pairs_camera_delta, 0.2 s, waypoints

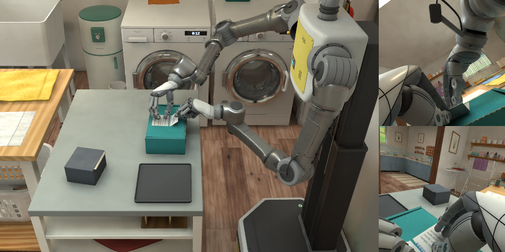R -112 -42 1732, -3 99 10, -88 2 -48, 16, tips 16 35 134, 25 68 136, 6 68 136, -11 69 131. L -44 -42 1723, -81 44 40, 59 60 53, 0, tips 17 -42 133, 19 -55 135, 7 -48 69, -11 -46 60. Base. Camera 1084, 0 -81 -59

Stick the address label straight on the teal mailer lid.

R: position x=+0 y=+7 z=+6 rotation rx=+0.1 ry=+0.5 rz=-0.4 grip=+2 thumb thumb_x=+0 thumb_y=-2 thumb_z=+0 index index_x=+0 index_y=+0 index_z=+0 middle middle_x=+0 middle_y=+0 middle_z=+0 ring ring_x=+0 ring_y=-1 ring_z=+0 | L: position x=-1 y=-1 z=-1 rotation rx=+0.0 ry=+0.9 rz=-1.2 thumb thumb_x=+1 thumb_y=-6 thumb_z=-2 index index_x=+1 index_y=+7 index_z=-3 middle middle_x=+0 middle_y=+1 middle_z=+0 ring ring_x=+0 ring_y=+0 ring_z=+0 | base forward=+0 left=+0 turn_left=+0.0
